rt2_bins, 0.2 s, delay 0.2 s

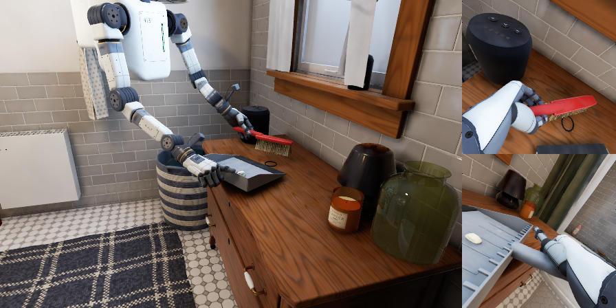R 516 -202 22, 43 7 -90, 88 -25 40, 0, tips 65 96 79, 18 38 71, 5 37 68, -10 37 64, -24 37 55. L 443 184 99, 73 -28 -62, -6 -93 36, 12, tips 16 -32 124, 21 -63 126, 4 -53 125, -12 -53 122, -28 -54 109. Camera 943 -883 470, -45 81 -37, 87 49 1

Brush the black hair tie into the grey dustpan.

0 128 128 128 128 128 128 255 128 128 128 128 128 128 128 128 128 128 128 128 128 128 128 128 128 128 128 128 128 255 128 128 128 128 128 128 128 128 128 128 128 128 128 128 128
